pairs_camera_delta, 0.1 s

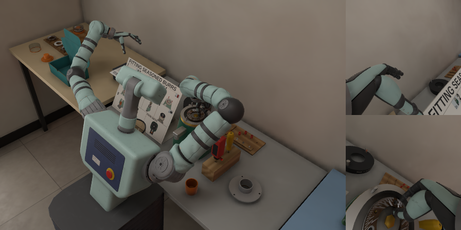R 138 -13 1517, -10 76 64, 90 -20 38, 10, tips 13 21 104, 13 51 104, 6 37 53. L -220 -365 1760, 51 82 27, -83 55 -9, 81, tips 13 10 103, 18 -89 104, 3 -89 105. Base. Camera 1193, 1 -76 -66

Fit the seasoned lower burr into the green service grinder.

R: position x=+1 y=+0 z=+0 grip=+4 thumb thumb_x=+0 thumb_y=+0 thumb_z=+0 index index_x=-1 index_y=+9 index_z=+1 middle middle_x=+0 middle_y=+0 middle_z=+0 | L: position x=+0 y=+0 z=+0 | base forward=+0 left=+0 turn_left=+0.0
